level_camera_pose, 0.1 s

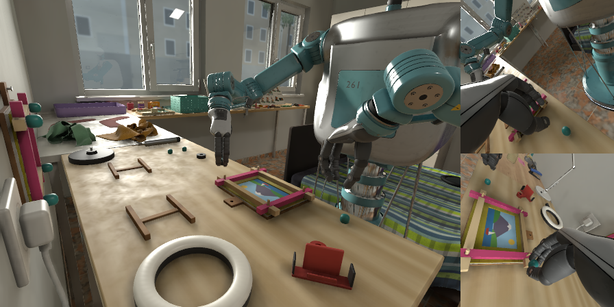R -14 211 611, 0 100 0, -4 0 -100, 9, tips 15 35 123, 24 60 125, 6 59 125. L 234 187 452, 1 100 2, 37 2 -93, 23, tips 15 -27 124, 24 -66 125, 6 -66 125. Base. Camera 275, 1 30 95, 100 -4 0
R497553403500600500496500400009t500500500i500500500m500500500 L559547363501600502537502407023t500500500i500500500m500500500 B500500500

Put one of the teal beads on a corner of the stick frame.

R499554396500600500501500400000t501507498i499496499m500496498 Lm500501500
